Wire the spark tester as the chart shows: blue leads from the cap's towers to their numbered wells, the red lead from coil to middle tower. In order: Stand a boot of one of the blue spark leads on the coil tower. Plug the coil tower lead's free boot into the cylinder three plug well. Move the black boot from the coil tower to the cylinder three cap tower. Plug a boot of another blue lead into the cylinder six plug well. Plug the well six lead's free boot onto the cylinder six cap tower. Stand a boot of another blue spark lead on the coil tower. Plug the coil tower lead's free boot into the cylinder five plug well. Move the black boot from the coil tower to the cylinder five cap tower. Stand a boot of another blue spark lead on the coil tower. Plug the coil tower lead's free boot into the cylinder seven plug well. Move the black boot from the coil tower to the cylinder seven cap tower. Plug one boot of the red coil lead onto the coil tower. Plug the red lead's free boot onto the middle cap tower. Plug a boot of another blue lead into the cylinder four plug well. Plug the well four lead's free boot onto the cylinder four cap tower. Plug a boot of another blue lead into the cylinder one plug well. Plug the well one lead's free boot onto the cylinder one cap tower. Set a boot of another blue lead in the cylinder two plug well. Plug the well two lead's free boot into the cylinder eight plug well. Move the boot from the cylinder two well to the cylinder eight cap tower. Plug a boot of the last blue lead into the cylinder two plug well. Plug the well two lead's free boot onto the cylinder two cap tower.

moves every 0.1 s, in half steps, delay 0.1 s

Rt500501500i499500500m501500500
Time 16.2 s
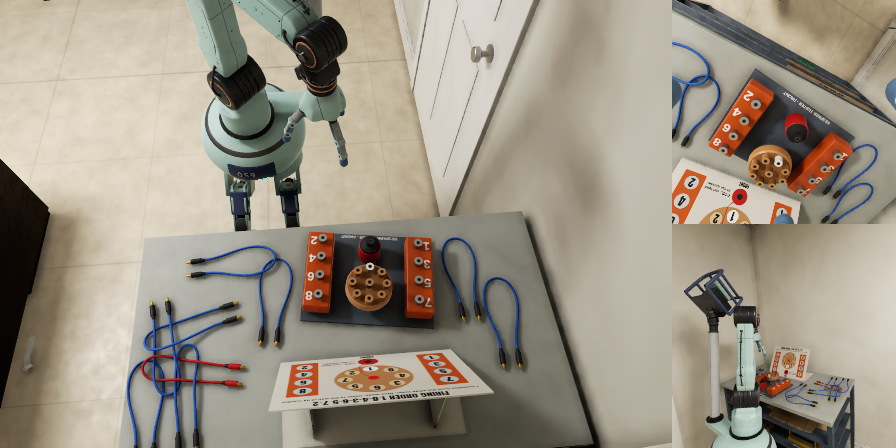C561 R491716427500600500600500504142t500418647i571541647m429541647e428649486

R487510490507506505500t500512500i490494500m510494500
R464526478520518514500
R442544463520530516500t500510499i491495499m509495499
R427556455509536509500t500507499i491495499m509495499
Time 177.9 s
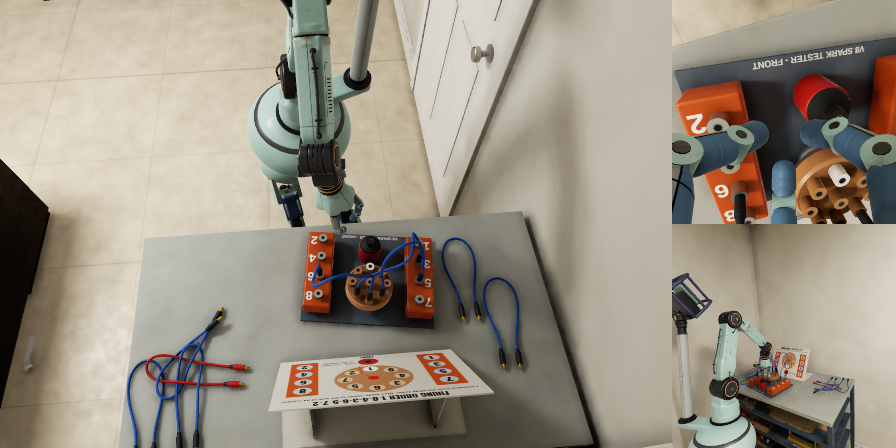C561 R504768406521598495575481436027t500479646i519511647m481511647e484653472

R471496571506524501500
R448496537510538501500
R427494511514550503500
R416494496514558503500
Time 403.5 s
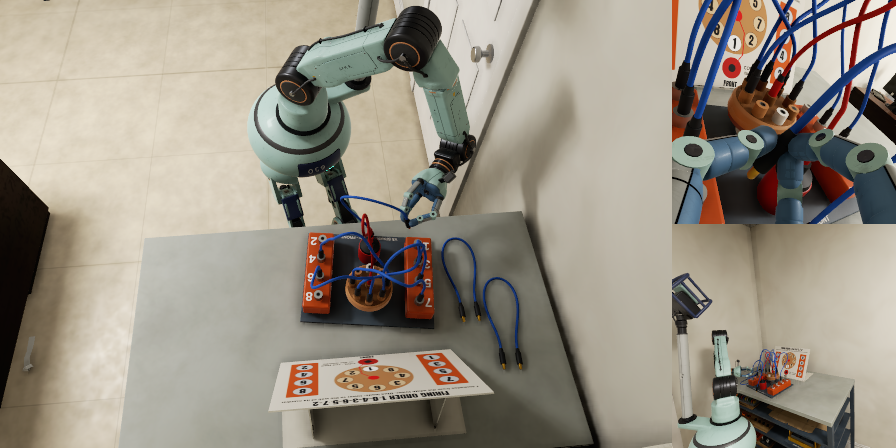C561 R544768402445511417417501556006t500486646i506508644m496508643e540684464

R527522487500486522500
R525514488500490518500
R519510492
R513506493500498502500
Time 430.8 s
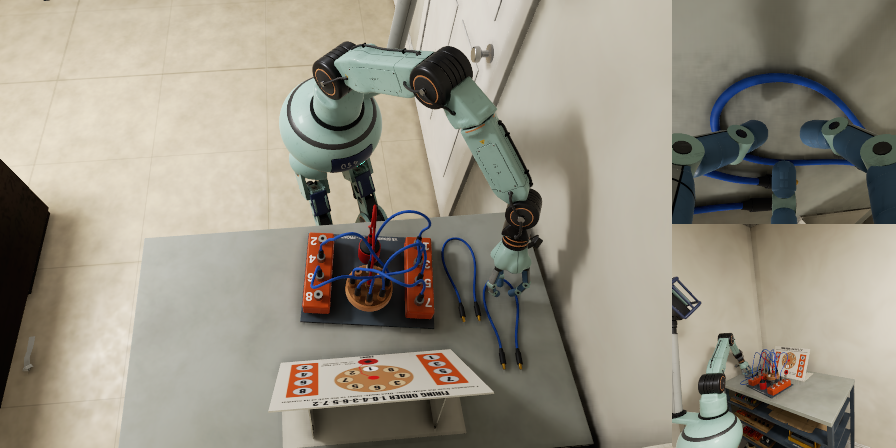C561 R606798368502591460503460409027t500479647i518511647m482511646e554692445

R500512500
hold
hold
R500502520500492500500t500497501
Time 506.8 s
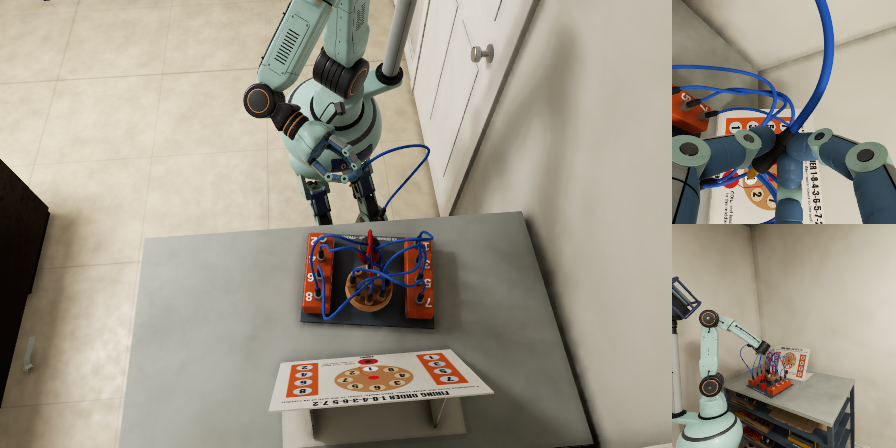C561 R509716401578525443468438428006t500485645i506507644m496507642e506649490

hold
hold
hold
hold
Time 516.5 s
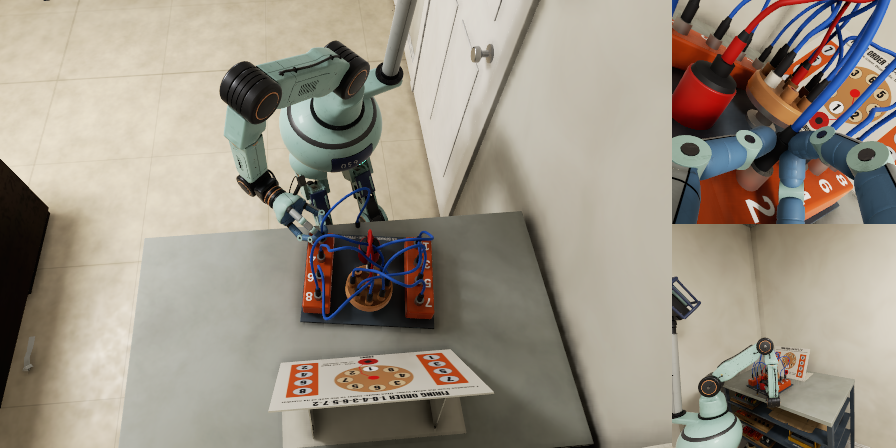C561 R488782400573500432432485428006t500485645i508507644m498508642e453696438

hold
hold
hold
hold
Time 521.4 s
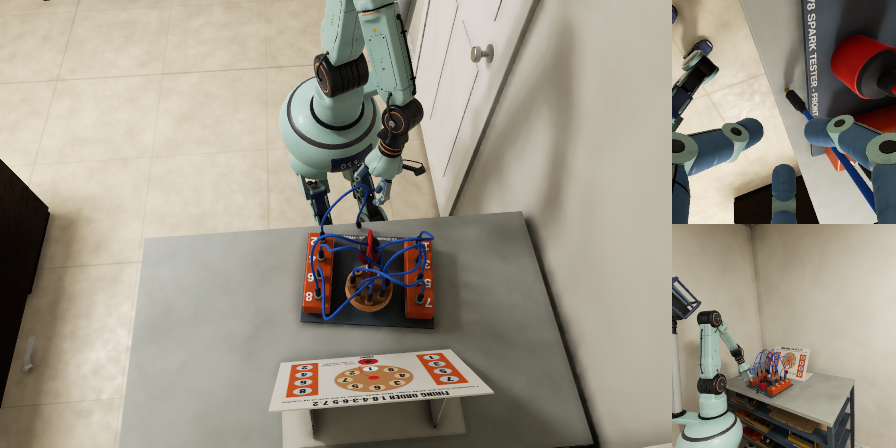C561 R522775425479596480438471427034t500475647i521512646m479512646e509650490

R476562477506482505500
R476562475504484504500
R476554475502488504500
R480544480
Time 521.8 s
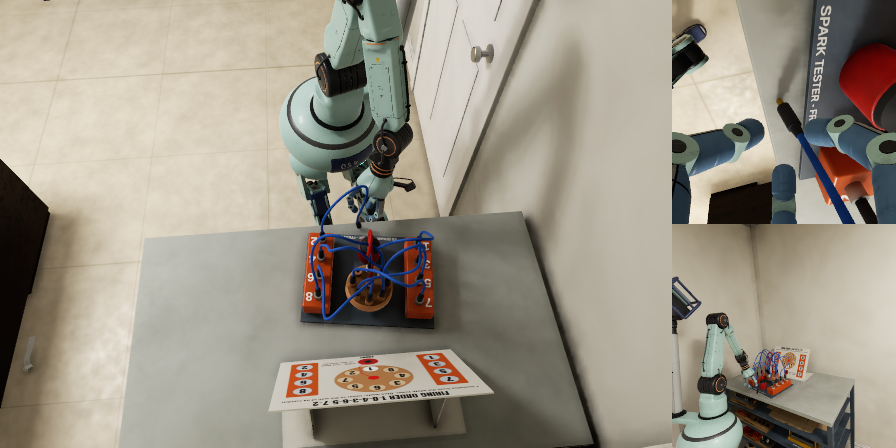C561 R517788420478596480448472419033t500476647i521512646m479512646e514653476

R486536484
R489528489
R493520493
hold
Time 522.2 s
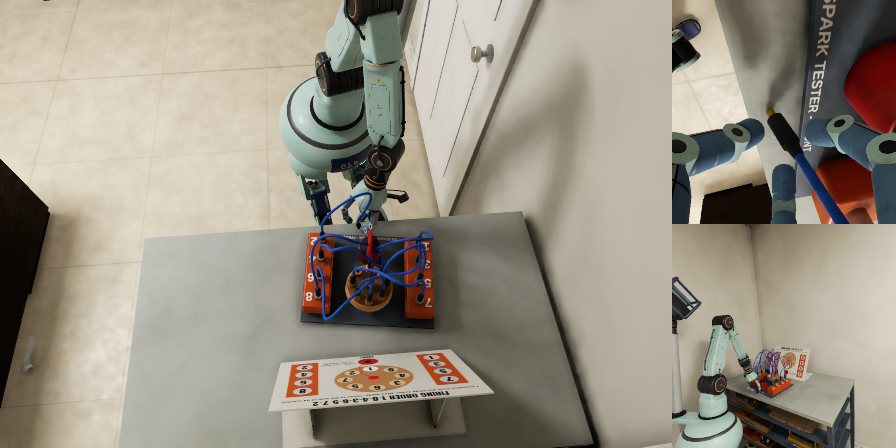C561 R514795417477595480449471419033t500476647i521512646m479512646e516658467

R500502500
R500500500
hold
R500500498502500498500t500504500i496498500m504498500
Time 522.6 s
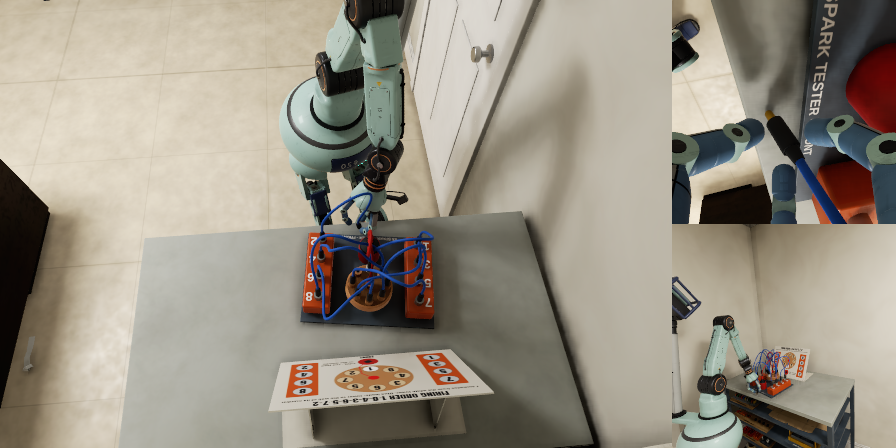C561 R514796416477595480450471419033t500476647i521512646m479512646e517658465

R498502496507496491500
R497506490512494485500t500504498i496497498m504497498
R497504492507496489500t500515493i482489490m519489490
R498502496t500506498i493496497m507496497
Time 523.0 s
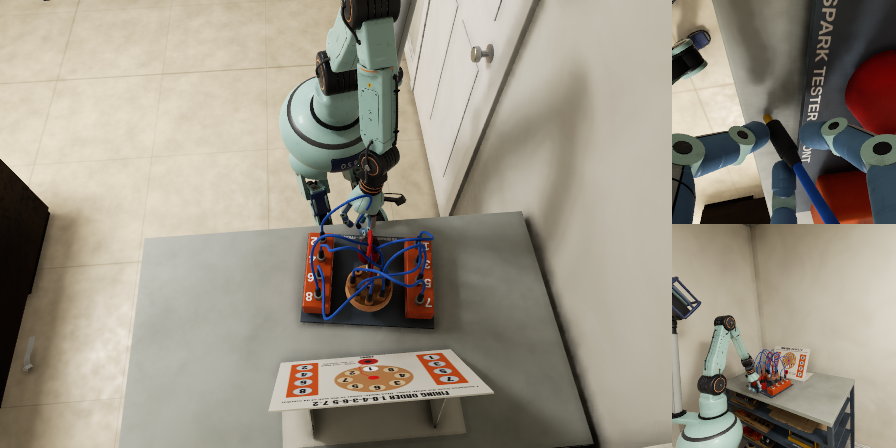C561 R514797415485598485450479416023t500481645i517510645m483509645e515659464

R500500500500500498500t500511495i486492492m514492492
Rt500515492i481490488m518490488
Rt500525483i470483474m530483474
Rt500529479i466481467m534481467
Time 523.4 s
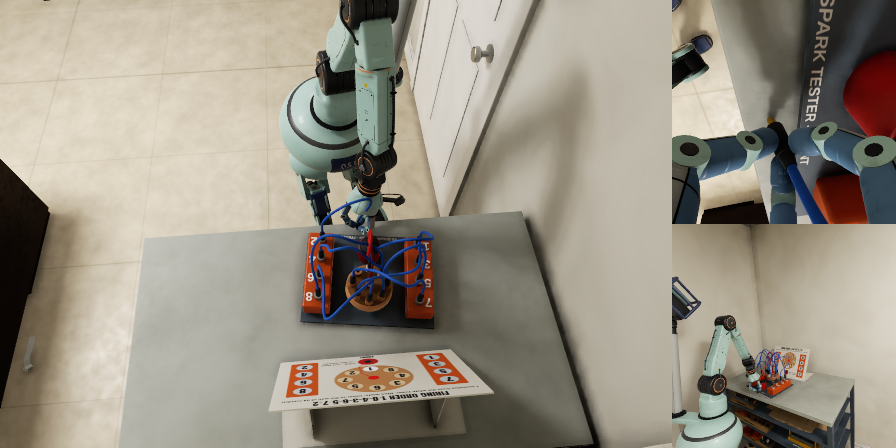C561 R514797415486598485450480416009t500487643i511506642m489506643e515659464

Rt500528479i466481467m534481466
Rt500528479
hold
hold
R500484500500498500500
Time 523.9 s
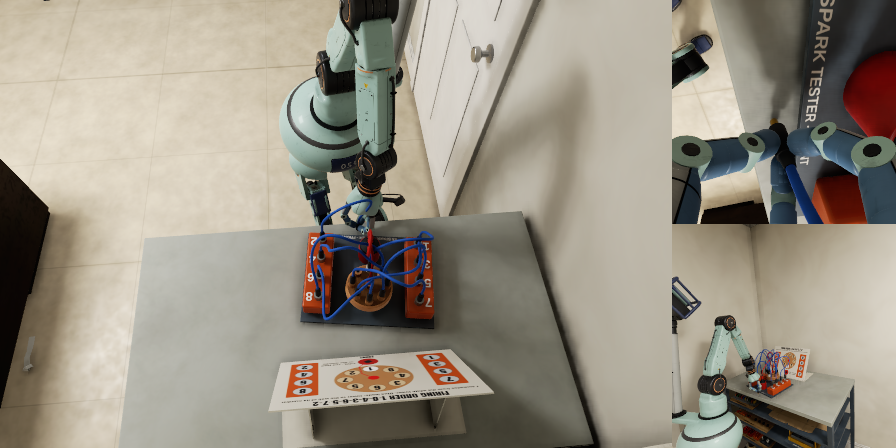C561 R514797415486598485450480416007t500488643i511505642m490505642e515659464

R498464498500494500500
R493440493498486498500
R486420484496478498500
R475412473496476498500
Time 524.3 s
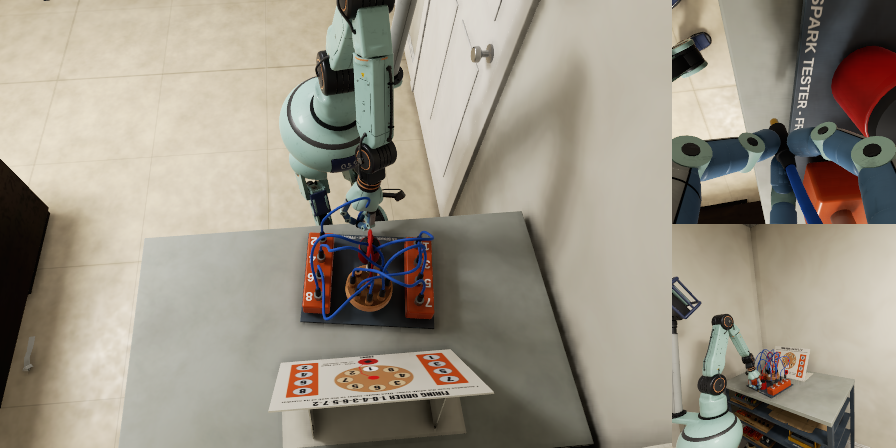C561 R513789414488598484454480413007t500488643i511505642m490505642e512655471

R468416460498474498500
R468426442496472498500
R469442428496472500500
R473462415496474500500
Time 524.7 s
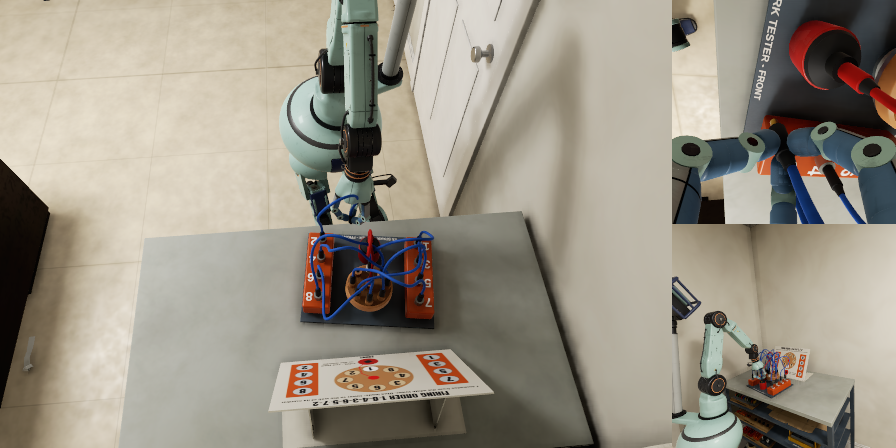C561 R507771406494598479471478407007t500488643i511505642m490505642e508651482

R480476403494474499500
R492486407494476499500
R505492418494480499500i465482467m534482467
R521498436494484499500
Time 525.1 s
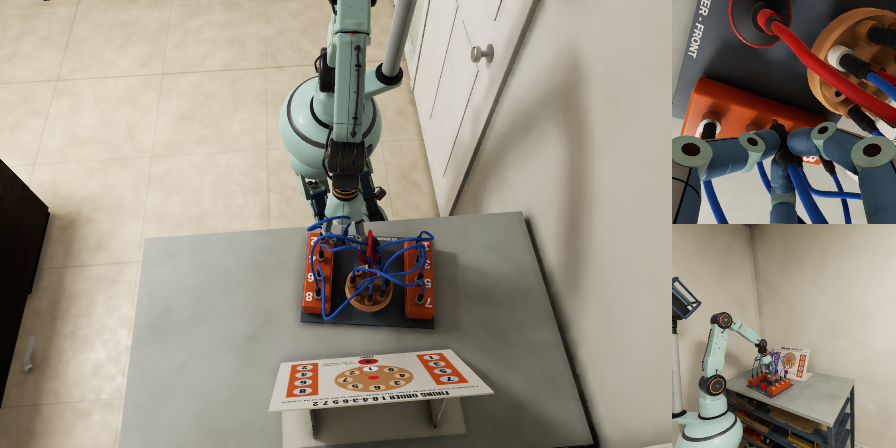C561 R503765386499597475490475404007t500488643i511505642m490505642e507654472

R533502451496488502500t500529479i465481466m535480466
R536504464496490502500
R529502473
R516502484498498500500
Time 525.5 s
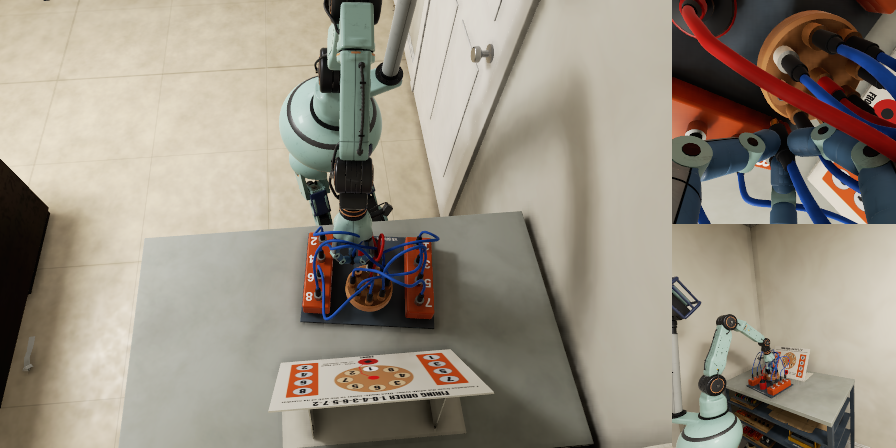C561 R509765374502596473499473404007t500488643i511505642m490505642e508658464

R507500495
hold
hold
R500506498502514498500
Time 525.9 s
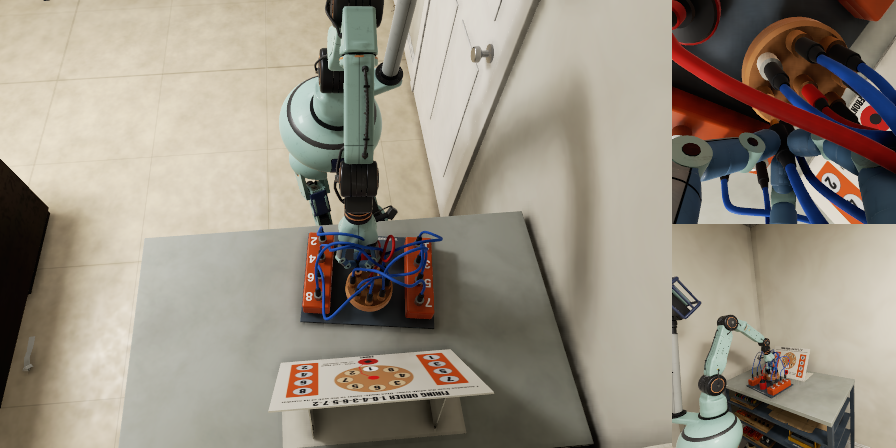C561 R511765372502596472500472404007t500488643i511505642m490505642e509658463

R500510498504524496500
R502508498502518498500
hold
hold
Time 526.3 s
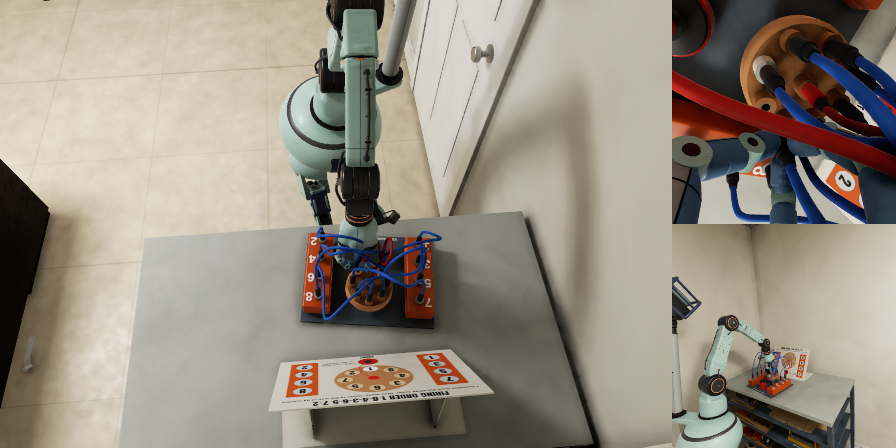C561 R511766372501596473489473404007t500488643i511505642m490505642e509659462

R500500500502500500500
hold
hold
R503514506
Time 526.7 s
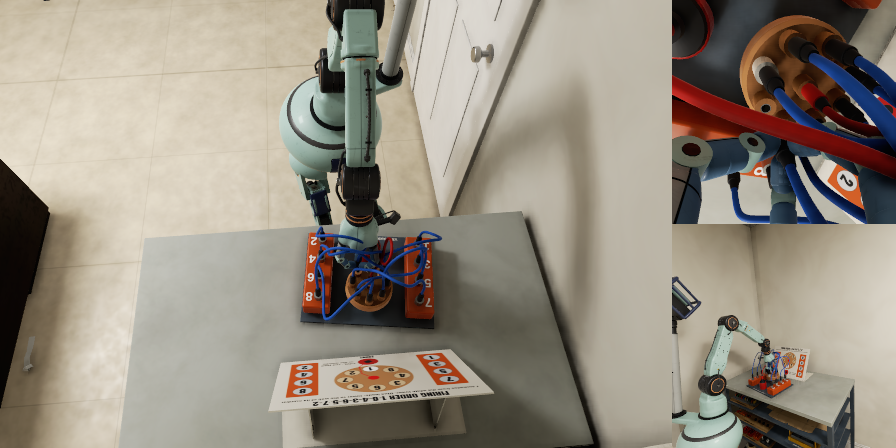C561 R511766372501596473488473404007t500488643i511505642m490505642e509659462

R507524511502500502500
R505522507
R500514500
R496510498
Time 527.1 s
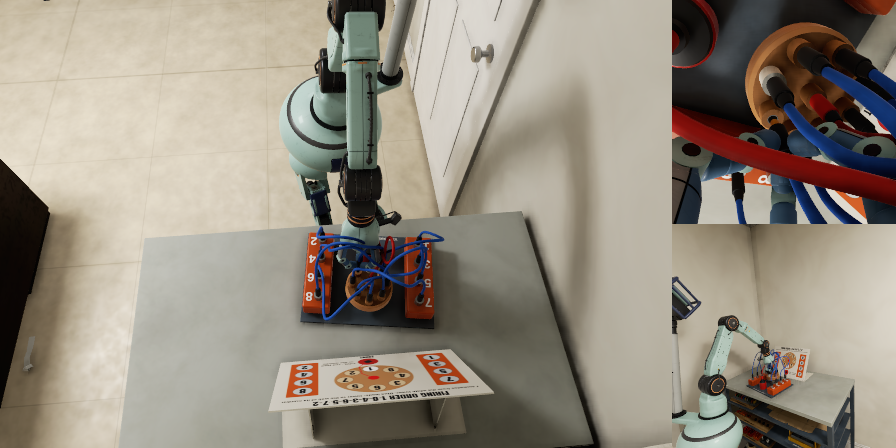C561 R512770374501596473488474404007t500489643i511506642m490505642e509659461

R496510498
R498510498
R500510500
R500510500
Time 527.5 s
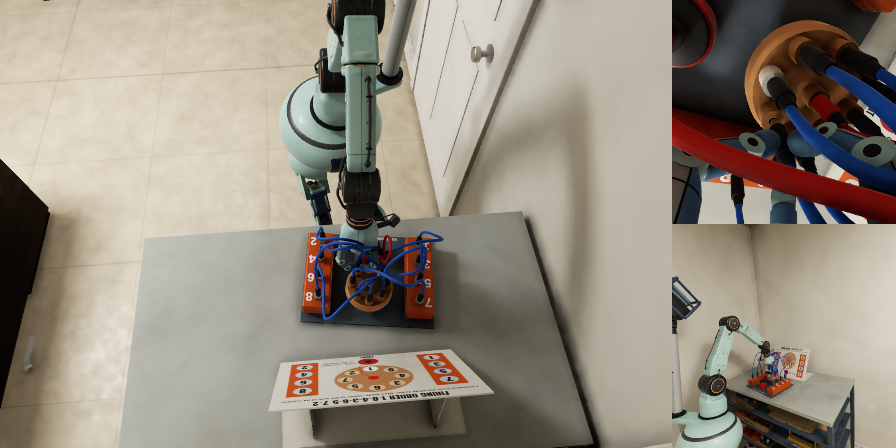C561 R512771373501596473488474404007t500489643i511506642m490505642e509660460

R500510500
R500510500
hold
hold
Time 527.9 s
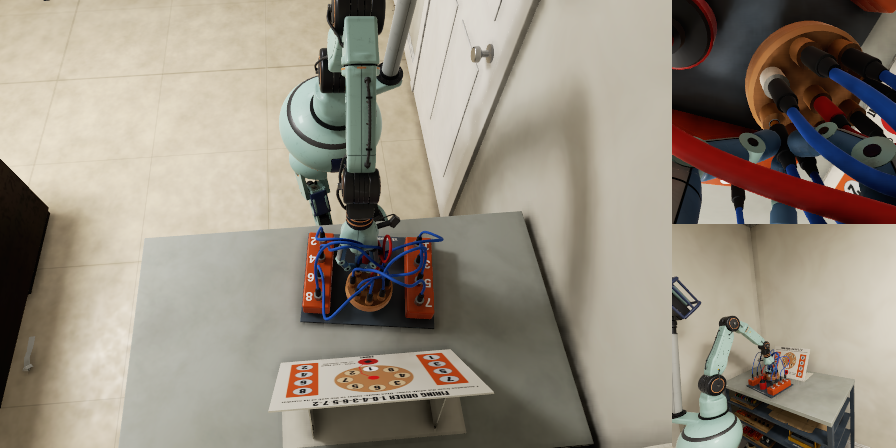C561 R512772373501596473488473404007t500489643i510506642m490505642e509660459

R500514500
R498518498
R498520498
R500520500
R500526500
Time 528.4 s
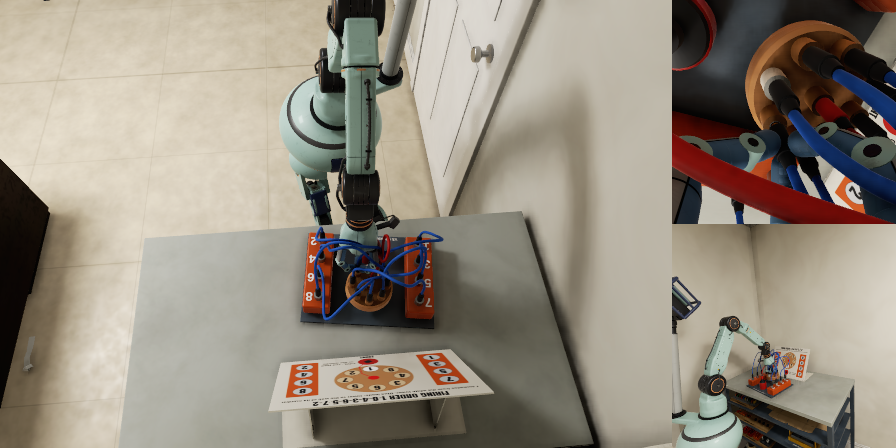C561 R512773373501596473488473404007t500489643i510506642m490506642e509660459

R500528498
R498532498
R498534498
R498528498
